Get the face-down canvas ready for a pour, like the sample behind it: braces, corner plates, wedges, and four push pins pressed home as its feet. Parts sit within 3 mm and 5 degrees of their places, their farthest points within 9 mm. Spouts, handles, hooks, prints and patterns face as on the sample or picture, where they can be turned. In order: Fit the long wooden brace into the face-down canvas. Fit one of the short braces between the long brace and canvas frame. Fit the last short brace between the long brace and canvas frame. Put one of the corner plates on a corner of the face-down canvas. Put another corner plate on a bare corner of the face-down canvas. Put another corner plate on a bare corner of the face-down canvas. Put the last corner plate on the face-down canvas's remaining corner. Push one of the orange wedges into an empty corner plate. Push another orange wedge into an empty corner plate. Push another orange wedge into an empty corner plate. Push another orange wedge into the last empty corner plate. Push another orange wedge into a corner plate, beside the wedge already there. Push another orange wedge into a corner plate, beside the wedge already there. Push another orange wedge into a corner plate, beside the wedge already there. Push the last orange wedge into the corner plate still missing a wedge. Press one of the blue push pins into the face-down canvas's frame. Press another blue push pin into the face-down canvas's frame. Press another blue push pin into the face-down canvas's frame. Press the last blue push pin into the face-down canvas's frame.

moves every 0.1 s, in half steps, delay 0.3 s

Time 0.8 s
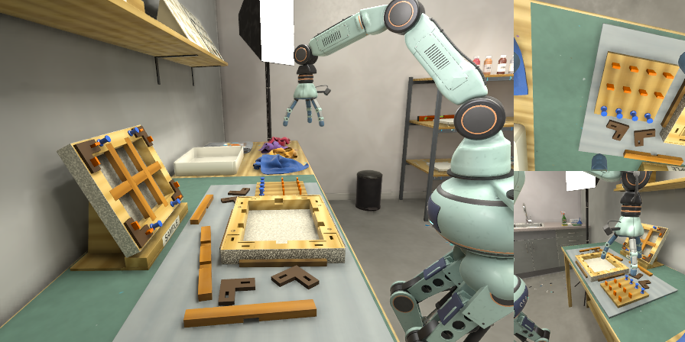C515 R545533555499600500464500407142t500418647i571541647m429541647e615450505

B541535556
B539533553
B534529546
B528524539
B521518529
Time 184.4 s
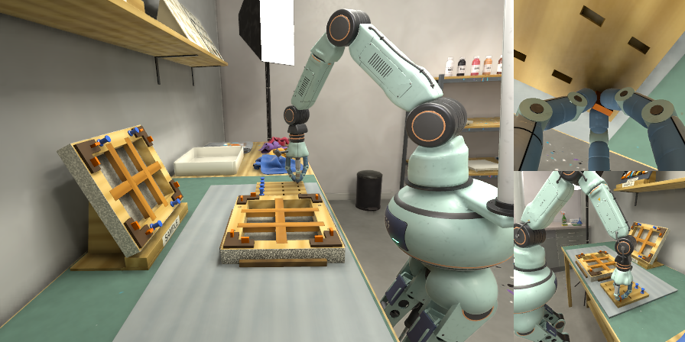C515 R538587544500600500505500600006t500488647i509505647m491505647e572458499

R500452462500472500500
R498458444500456500500
R498468428498442501500
R499478423498438501500
R499484423499438498500
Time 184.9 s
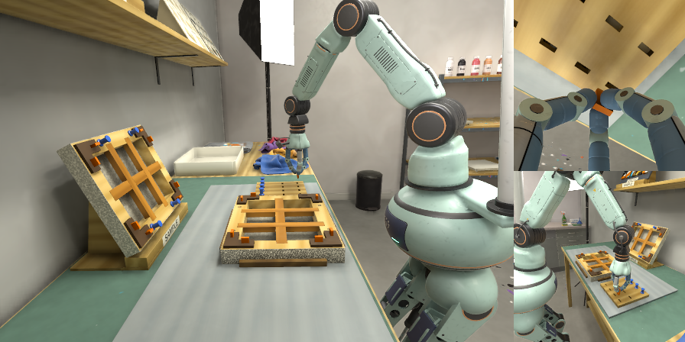C515 R538576537500600501485499599006t500488647i509505647m491505647e576450491

R499488421499438498500
R499490421498440501500
R499492423498438501500
R499496423499436498500
R499500423499438498500
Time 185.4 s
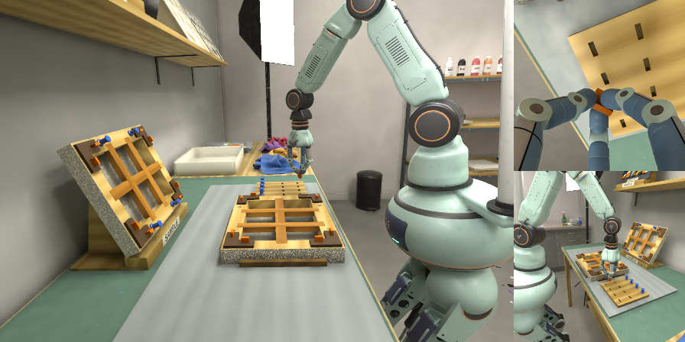C515 R538572517500600501437500577006t500488647i509505647m491505647e580444480

R499502423498440501500
R499506426498442501500
R498510435497448499500
R499518454497464499500
R501522478498482501500
